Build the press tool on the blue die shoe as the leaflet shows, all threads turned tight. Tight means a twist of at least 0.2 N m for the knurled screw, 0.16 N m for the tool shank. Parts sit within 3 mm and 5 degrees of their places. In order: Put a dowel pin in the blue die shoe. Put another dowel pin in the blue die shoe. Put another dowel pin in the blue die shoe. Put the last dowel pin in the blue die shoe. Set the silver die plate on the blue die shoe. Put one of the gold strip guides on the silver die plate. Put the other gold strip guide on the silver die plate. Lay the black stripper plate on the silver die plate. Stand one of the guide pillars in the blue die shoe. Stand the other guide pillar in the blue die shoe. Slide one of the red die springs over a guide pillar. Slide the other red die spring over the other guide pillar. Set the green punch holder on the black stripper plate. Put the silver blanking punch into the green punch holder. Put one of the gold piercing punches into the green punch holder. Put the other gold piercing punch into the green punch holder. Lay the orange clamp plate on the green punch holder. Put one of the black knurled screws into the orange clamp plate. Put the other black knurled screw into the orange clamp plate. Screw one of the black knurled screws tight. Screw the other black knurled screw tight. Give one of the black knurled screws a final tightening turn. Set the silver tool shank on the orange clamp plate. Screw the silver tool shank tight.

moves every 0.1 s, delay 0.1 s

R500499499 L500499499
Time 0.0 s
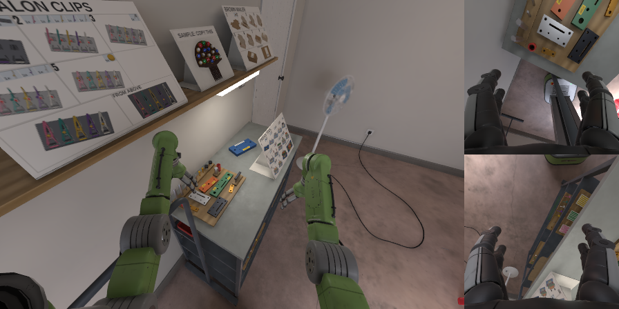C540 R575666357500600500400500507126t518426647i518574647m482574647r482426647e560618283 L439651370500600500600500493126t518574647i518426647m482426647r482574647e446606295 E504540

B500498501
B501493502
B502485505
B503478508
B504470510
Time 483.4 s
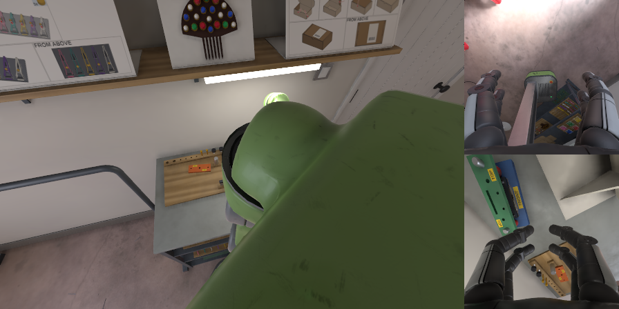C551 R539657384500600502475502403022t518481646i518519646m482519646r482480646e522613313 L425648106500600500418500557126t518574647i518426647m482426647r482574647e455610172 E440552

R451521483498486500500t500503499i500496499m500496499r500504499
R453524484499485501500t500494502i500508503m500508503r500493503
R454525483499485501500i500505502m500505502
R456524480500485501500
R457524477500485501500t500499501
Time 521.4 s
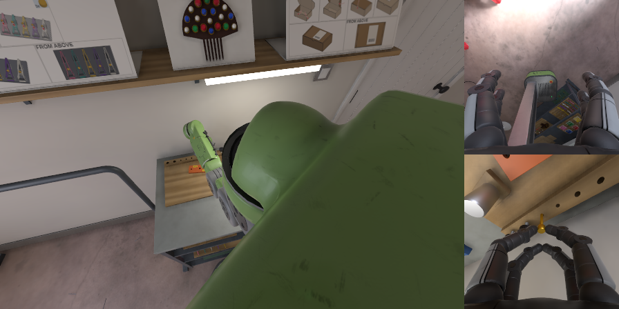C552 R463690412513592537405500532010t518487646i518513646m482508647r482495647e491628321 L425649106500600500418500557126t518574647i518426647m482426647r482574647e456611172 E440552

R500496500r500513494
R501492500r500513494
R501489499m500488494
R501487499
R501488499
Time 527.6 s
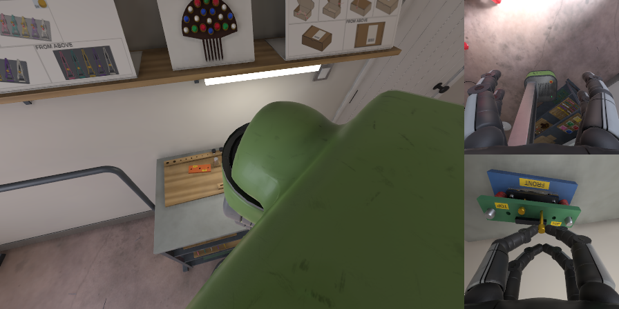C551 R557670412500592540400501496008t518488646i518512646m482507646r482496646e529628317 L425649106500600500418500557126t518574647i518426647m482426647r482574647e455611172 E440552

hold
hold
hold
hold
R500505500
R500511500
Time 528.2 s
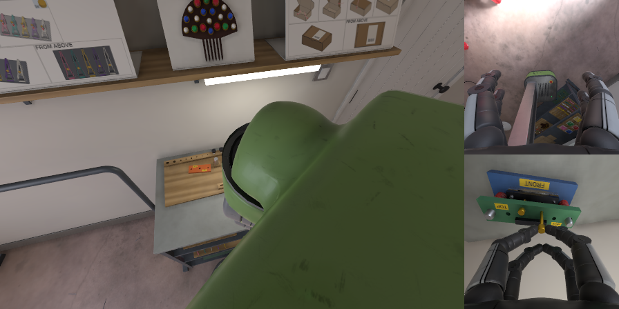C551 R557670412500592540400501496008t518488646i518512646m482507646r482496646e529628317 L425649106500600500418500557126t518574647i518426647m482426647r482574647e455611172 E440552

R500514499
R500515499
R499515499
R500513499500500500500t500506498i500491497m500491496r500510496
R500508499t500502499i500497499m500497499r500503499
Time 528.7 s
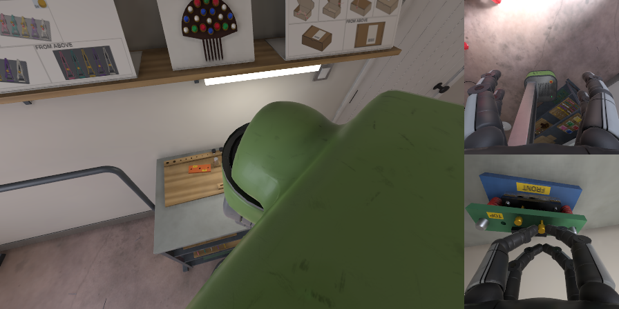C552 R557678412500592539400501496008t518488646i518512646m482507646r482496646e529629316 L425649106500600500418500557126t518574647i518426647m482426647r482574647e455611172 E440552

Rt500499500i500501500m500501500r500499500
Rt500499500i500501500m500501500
Rt500498500i500502500m500502500r500498500
Rt500498500i500502500m500502500r500498500
Rt500494500i500505500m500507500r500493500
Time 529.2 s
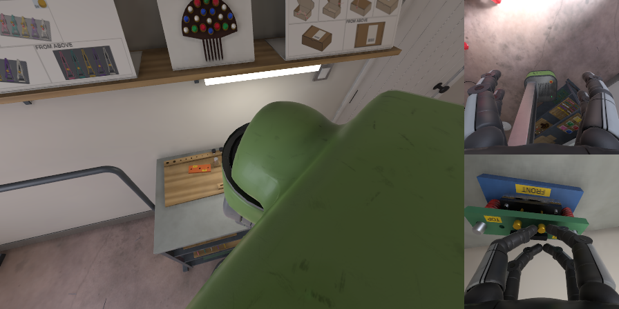C551 R557679412500592539400501496012t518486646i518514647m482510647r482494647e529630316 L425649106500600500418500557126t518574647i518426647m482426647r482574647e455611172 E440552

Ri500505500m500509500r500488500
Rt500497500i500503500r500489500
Rr500492500
R500498499
R500493499
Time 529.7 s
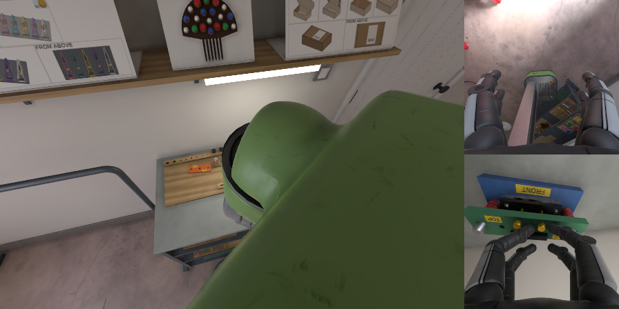C551 R557679412500592539400501496022t518481646i518519647m482518647r482483647e529630316 L425649106500600500418500557126t518574647i518426647m482426647r482574647e455611172 E440552

R500488500
R500491500
hold
hold
R498489499500499500500t500497500i500503500m500503500r500497500
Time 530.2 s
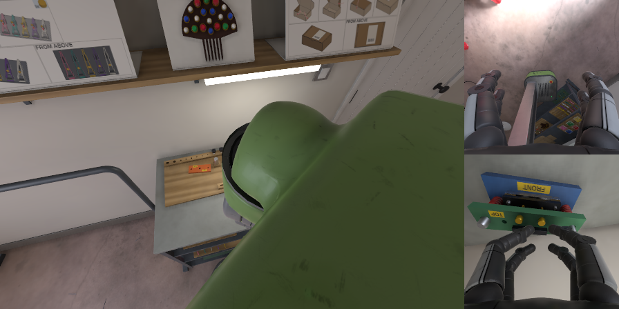C551 R557676412500592539400501496022t518481647i518519647m482519647r482481647e529629317 L425649106500600500418500557126t518574647i518426647m482426647r482574647e455611172 E440552

R494477498499497500500t500492500i500508500m500508500r500492500
R482471495498492500500t500486500i500514500m500514500r500486500
R470472492496487500500t500484500i500516500m500516500r500484500
R462480490495483500500
R459490490495481499500m500507500
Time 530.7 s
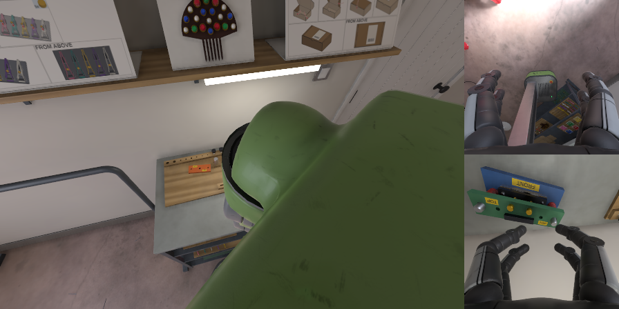C551 R548664410495593536402501482051t518466647i518533647m482532647r482467647e527627317 L425649106500600500418500557126t518574647i518426647m482426647r482574647e455611172 E440552

R457500489495481499500
R457504489495481499500
R458508489495481499500i500501500
R458509490496480498500
R458510489496481498500
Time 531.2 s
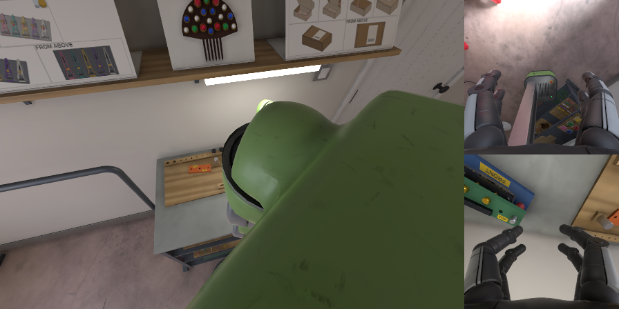C551 R528665404488596526412501453058t518463647i518537647m482537647r482463647e521627316 L425649106500600500418500557126t518574647i518426647m482426647r482574647e455611172 E440552

R458510489496481498500
R458510489496481498500
R458511489496481497500
R458511489497481497500
R458510489497481497500
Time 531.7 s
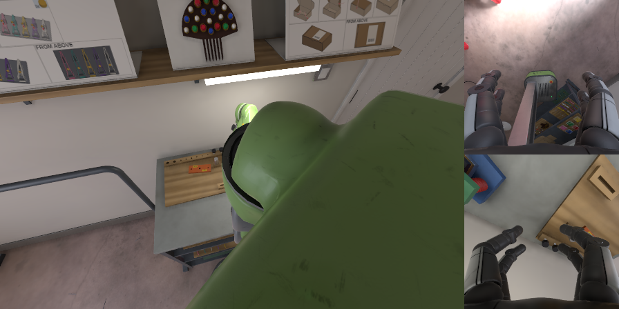C551 R503672398486598513437501422059t518463647i518537647m482537647r482463647e514627315 L425649106500600500418500557126t518574647i518426647m482426647r482574647e456611172 E440552

R458510489497482497500
R459510489498482496500
R459511488498481496500
R458511489498481496500
R458513489498481496500
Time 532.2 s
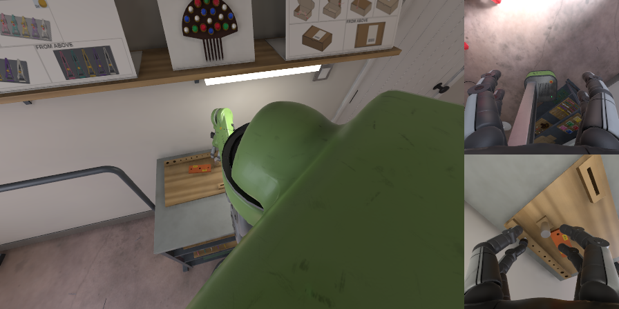C551 R480678391491600504468500405059t518463647i518537647m482537647r482463647e505627315 L425649106500600500418500557126t518574647i518426647m482426647r482574647e456611172 E440552

R458515489499481497500
R458519488500482497500
R459523488500482496500
R466527490500485497500
R475528493500489498500
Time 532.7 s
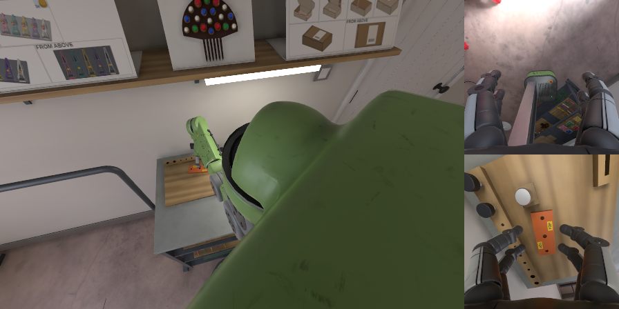C551 R460687386498600500498500400059t518463647i518537647m482537647r482463647e495626317 L425649106500600500418500557126t518574647i518426647m482426647r482574647e456611172 E440552

R486522496500493499500
R495513499
R500506500
R502503499
hold
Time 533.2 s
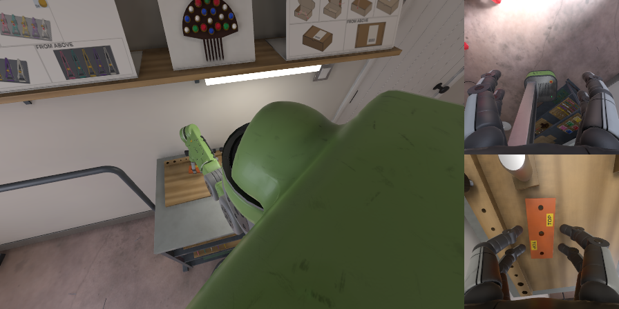C552 R452697384501600499510499400059t518463647i518537647m482537647r482463647e490626318 L425649106500600500418500557126t518574647i518426647m482426647r482574647e456611172 E440552

hold
hold
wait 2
R501499500
hold
hold
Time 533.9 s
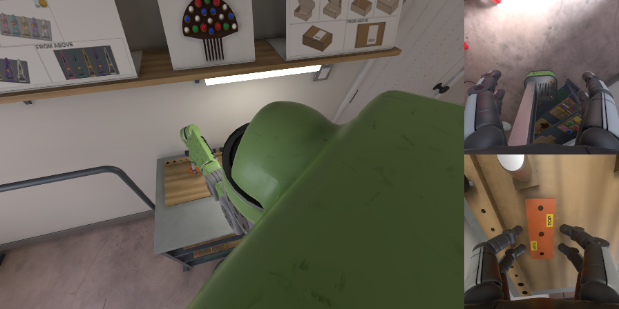C551 R453697384500600500510500400059t518463647i518537647m482537647r482463647e490627318 L425649106500600500418500557126t518574647i518426647m482426647r482574647e456611172 E440552

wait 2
R501505500
R501510500
R501512500501500500500
R501511499
R501506499
